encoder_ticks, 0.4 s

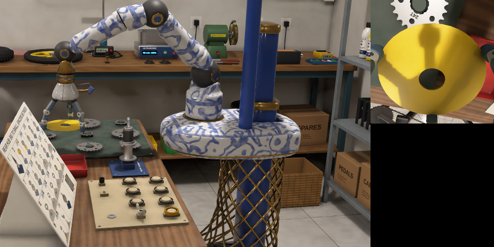R joints -31 42 -31 85 24 59 -81, 579 102 113, 1 0 -100, 24 97 0, 132, tips 0 -74 148, 64 37 148, -65 37 148. Torso joints 518. Base. Camera 602 2030 689, -22 -93 -28, -98 21 4
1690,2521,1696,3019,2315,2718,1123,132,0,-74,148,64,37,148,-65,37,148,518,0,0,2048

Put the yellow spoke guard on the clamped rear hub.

1546,2387,1645,3122,2264,2753,1218,118,0,-59,150,41,24,151,-41,24,151,519,0,0,2048
